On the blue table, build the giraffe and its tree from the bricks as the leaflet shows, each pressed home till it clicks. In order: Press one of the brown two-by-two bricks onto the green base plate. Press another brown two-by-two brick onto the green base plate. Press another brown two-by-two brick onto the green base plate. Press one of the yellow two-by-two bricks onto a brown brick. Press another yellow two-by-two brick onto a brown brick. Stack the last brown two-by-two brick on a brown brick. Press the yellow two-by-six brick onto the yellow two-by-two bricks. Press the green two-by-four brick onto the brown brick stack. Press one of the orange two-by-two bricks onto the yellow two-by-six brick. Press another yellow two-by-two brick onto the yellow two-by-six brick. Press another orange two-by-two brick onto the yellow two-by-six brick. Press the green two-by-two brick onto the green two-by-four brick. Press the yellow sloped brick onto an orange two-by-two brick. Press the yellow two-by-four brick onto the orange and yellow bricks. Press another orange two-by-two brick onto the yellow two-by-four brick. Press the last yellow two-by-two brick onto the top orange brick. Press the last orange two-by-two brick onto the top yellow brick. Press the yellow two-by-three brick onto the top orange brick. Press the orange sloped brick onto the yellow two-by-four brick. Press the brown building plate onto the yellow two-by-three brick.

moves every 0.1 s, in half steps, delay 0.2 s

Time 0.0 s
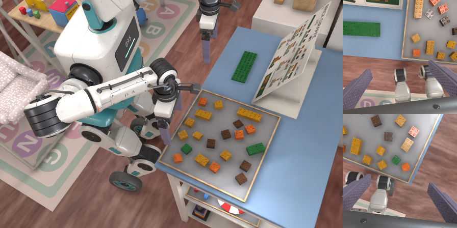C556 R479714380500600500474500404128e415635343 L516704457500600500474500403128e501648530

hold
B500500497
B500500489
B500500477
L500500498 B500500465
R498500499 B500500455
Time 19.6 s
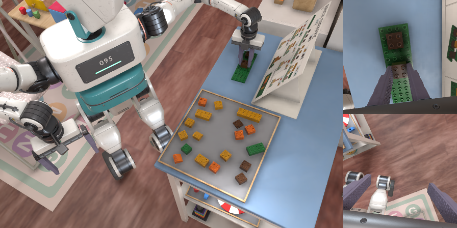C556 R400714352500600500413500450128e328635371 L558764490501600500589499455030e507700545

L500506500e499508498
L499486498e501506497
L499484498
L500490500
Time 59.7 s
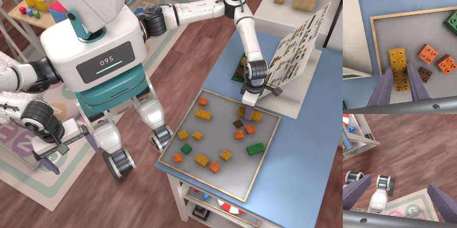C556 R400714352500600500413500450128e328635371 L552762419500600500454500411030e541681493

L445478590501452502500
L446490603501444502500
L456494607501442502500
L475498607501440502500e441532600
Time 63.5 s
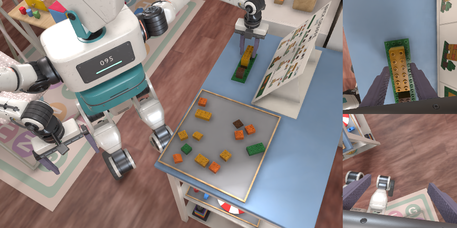C556 R400714352500600500413500450128e328635371 L561755497500600500590500455046e506694547

L497472492e505504496
L490466467500506500500
L482470438500514500500
L472486410501520502500
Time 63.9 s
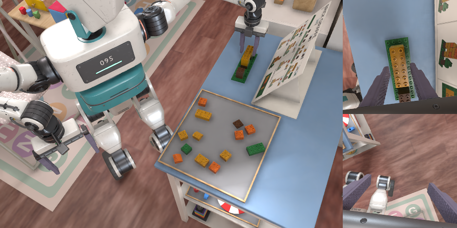C556 R400713352500600500413500450128e328635371 L561751496500600500589500455046e506694547

L467504391501522502500
L465512381500524500500e559488451
L466510378498526501500
L475508377498526501500
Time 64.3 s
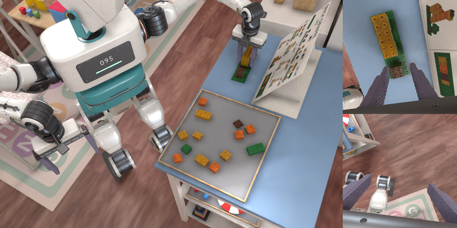C556 R400714352500600500413500450128e328634371 L555749475500600501582501442046e515691540

L483510376498526501500
L487512375498526501500
L490510374498526501500
L491510376498526501500
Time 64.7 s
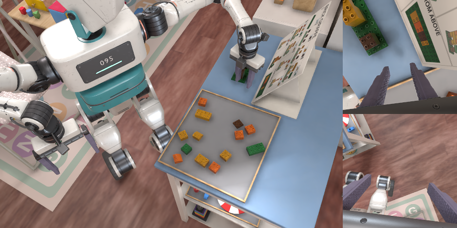C556 R400714352500600500413500450128e329635371 L550752448500600501569501427046e530686524

L493510375497526499500
L499510375497526499500e523478381
L506510375497526499500e513484378
L516508375497524499500e502492378
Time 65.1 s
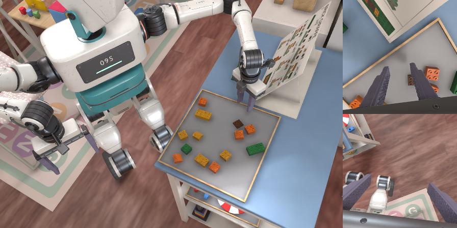C556 R400714353500600500413500450128e329635371 L548754421500600501553501415046e540682498

L518510379498524501500
L520508386497524499500
L518508398497522499500
L516504426497514499500
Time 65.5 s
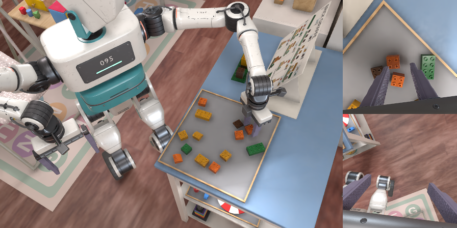C556 R400714352500600500413500450128e328635371 L550756394499600501536501407046e541680471

L510504456499508498500
L508500480
L504500494497502499500
hold
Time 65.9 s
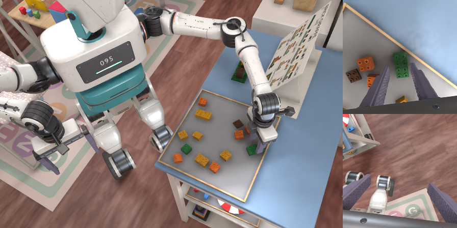C556 R400714352500600500413500450128e329635371 L552757380499600501527501404046e536681453

hold
hold
hold
L500514500
L500528500
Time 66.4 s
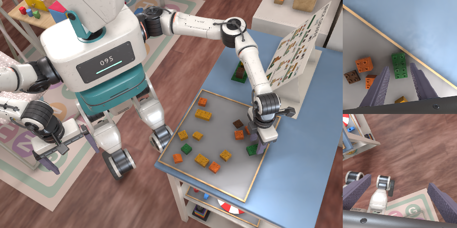C556 R400714352500600500413500450128e328635371 L553757380500600500526500404046e536682453

L503534501
L502528499500502500460
L500518500500502500460
L500508500500500500460
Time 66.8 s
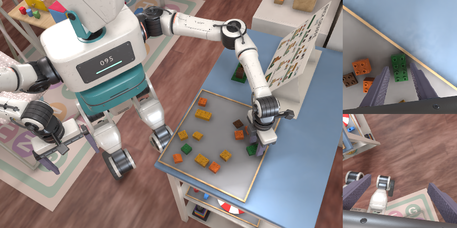C556 R400714352500600500413500450128e328635371 L553762380500600500526500404046e536684452

hold
L500500500500500500460
hold
hold
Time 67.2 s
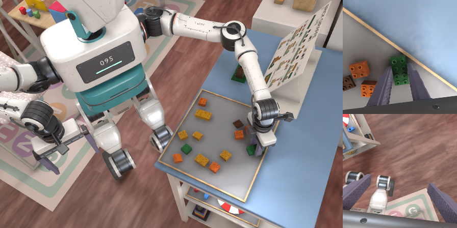C556 R400714352500600500413500450128e328635371 L553765380500600500526500403030e536685452

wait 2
L500486500
L500472506500498500500
L495458527500492500500
L492452554500486500500
